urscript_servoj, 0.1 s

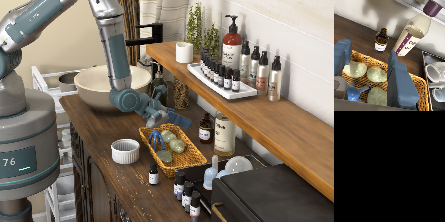R joints -56 44 127 139 53 3, 251 551 101, -4 86 -51, 100 7 4, 82. Torso joints 281. Camera 1745 -136 860, -85 35 -40, 38 92 0
servoj([-0.9729, 0.7678, 2.2218, 2.4335, 0.9200, 0.0597])
rq_move(23)
set_torso([0.281])

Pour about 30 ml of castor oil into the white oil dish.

servoj([-1.0072, 0.8253, 2.1892, 2.5230, 0.9783, 0.0659])
